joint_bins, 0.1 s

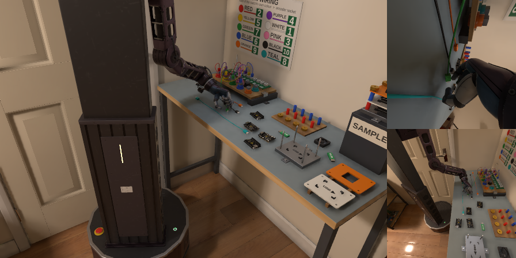R joints -5 -1 39 67 -60 -76 50, 117 -424 817, -76 -8 -64, 10 -99 0, 11, tips 14 22 91, 15 55 91, 5 37 62, -9 34 55, -18 33 50. Torso joints 886. Base. Camera -1058 -228 1446, 85 -4 -53, -4 -100 1

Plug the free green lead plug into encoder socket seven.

128 129 128 127 128 129 128 37 128 128 128 128 128 128 128 128 128 128 128 128 128 128 128 128 128 128 128
